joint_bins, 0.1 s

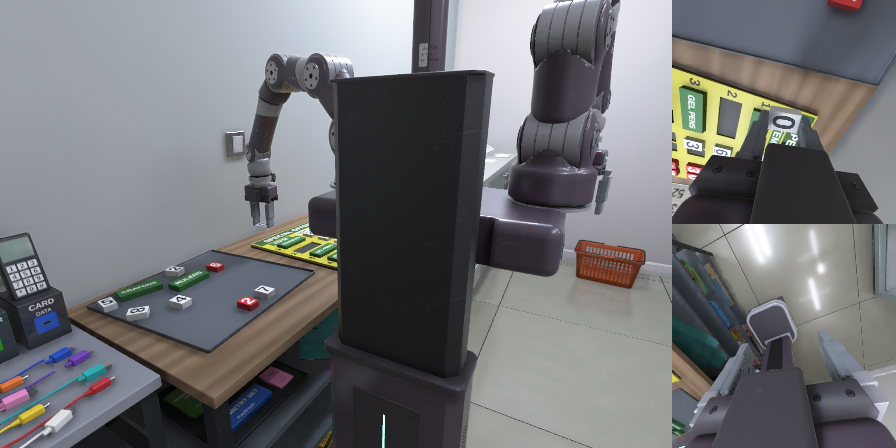R joints 10 -5 29 129 0 27 2, 292 -230 240, 0 0 -100, -21 -98 0, 94. L joints 73 37 34 77 0 32 112, 183 601 110, 0 0 -100, -10 100 0, 42. Torso joints 826. Base. Camera -681 -202 457, 81 50 -30, 52 -86 -2

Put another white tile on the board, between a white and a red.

128 128 128 128 128 128 128 255 115 127 129 129 128 127 138 85 128 128 128 128
